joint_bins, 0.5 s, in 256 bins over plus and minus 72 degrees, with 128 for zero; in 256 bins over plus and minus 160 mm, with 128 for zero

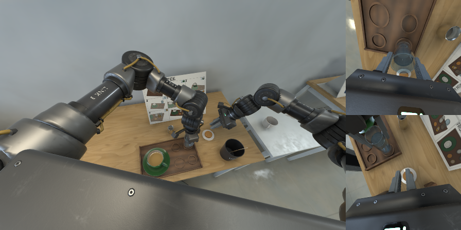R joints 67 37 -77 97 -69 4 45, 493 -141 998, -10 50 -86, 98 19 -1, 13. L joints 86 -4 -111 102 -68 -10 129, 402 -23 964, 3 -5 -100, 91 41 0, 57. Torso joints 880. Base. Head 11 54. Camera 122 14 1566, 57 12 -81, 20 -98 0

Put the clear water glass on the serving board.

128 128 128 128 128 128 128 31 122 127 125 123 131 124 124 114 128 128 128 128 128 128
